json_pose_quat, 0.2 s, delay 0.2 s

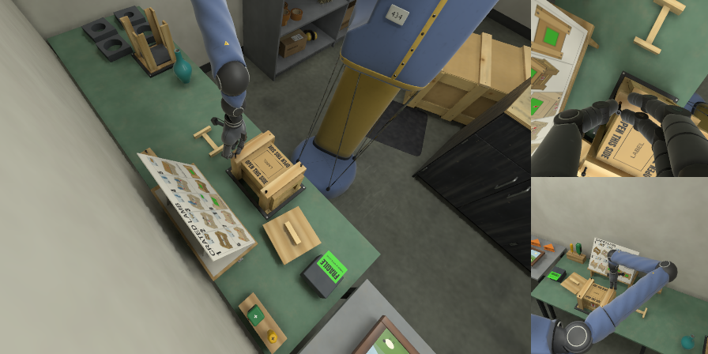R 712 -388 227, 7 -3 -100, -100 -1 -7, 9, tips 0 -14 176, 15 23 178, -15 13 176. Base. Camera 1121 -84 1059, -40 -15 -90, -47 88 6
{"arm": {"position": [0.712, -0.388, 0.227], "rotation": [0.012, -0.709, 0.704, -0.035], "gripper": 0.009, "thumb": [0.000, -0.014, 0.176], "index": [0.015, 0.023, 0.178], "middle": [-0.015, 0.013, 0.176]}, "base": [0.000, 0.000, 0.000]}

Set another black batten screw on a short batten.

{"arm": {"position": [0.713, -0.389, 0.223], "gripper": 0.007, "thumb": [0.000, -0.012, 0.176], "middle": [-0.015, 0.011, 0.176]}}
